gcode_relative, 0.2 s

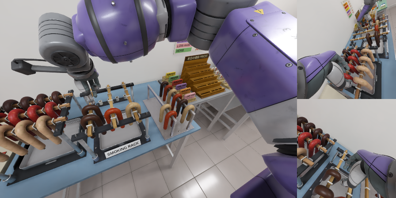R 517 60 1073, -5 3 -100, 100 2 -5, 31, tips 15 24 124, 24 70 126, 6 70 125, -10 40 66. L 507 404 1118, 0 0 -100, -71 71 0, 30, tips 15 -24 125, 24 -69 125, 6 -69 125, -10 -40 66. Base. Camera 169 -31 1313, 71 -28 -64, -37 -93 0

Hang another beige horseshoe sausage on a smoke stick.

T1 G91 G1 X1.2 Y-42.9 Z5.7 A-0.5 B0.1 C0.0 S30.5
